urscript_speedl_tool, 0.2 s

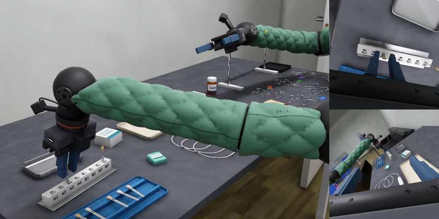R 158 251 1255, -69 7 -72, -65 38 66, 110. L -224 429 745, -21 97 14, 55 0 83, 22. Camera 495, 0 36 93, 100 1 0

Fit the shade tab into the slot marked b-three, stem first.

speedl(in_tool([0.000, 0.000, 0.000, 0.00, 0.00, 0.00]), a=5) # right
rq_move(0) # right
speedl(in_tool([0.000, 0.000, 0.000, 0.00, 0.00, 0.00]), a=5) # left
rq_move(246) # left
